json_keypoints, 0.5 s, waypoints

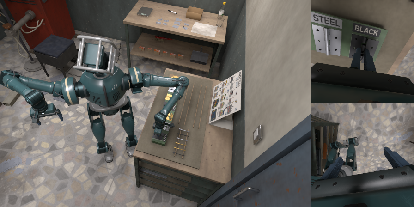R 257 -328 350, 0 0 -100, 0 -100 0, 110. L 351 309 70, 0 1 -100, 84 -54 0, 10. Base. Camera 980 38 1317, -57 21 -79, 27 96 5
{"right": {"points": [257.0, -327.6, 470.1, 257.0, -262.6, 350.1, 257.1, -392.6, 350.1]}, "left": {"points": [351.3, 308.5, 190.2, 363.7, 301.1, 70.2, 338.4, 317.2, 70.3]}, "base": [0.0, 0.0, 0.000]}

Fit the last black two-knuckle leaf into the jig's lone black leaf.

{"right": {"points": [256.9, -327.7, 470.1, 257.0, -262.7, 350.1, 257.0, -392.7, 350.0]}, "left": {"points": [351.2, 308.4, 186.2, 359.5, 303.7, 66.2, 342.5, 314.5, 66.3]}, "base": [0.2, -0.1, 0.000]}
